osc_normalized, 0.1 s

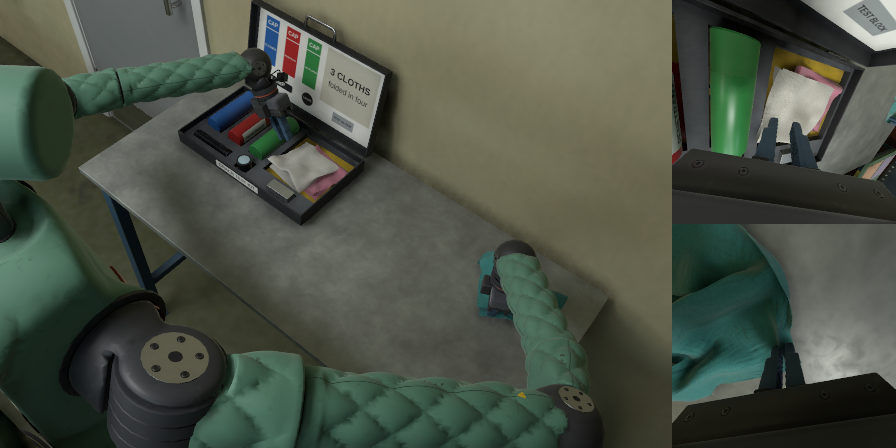R 816 -404 13, 0 0 -100, -90 -43 0, 6. L 862 307 92, 0 -47 -88, 1 -88 47, 18. Base. Camera -34 -569 1317, 49 37 -79, 64 -77 3

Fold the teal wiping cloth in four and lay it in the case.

[0.005, 0.003, 0.000, 0.000, 0.000, 0.000, 0.95, 0.000, 0.000, 0.000, 0.000, 0.000, 0.000, 0.67, 0.000, 0.000, 0.000]
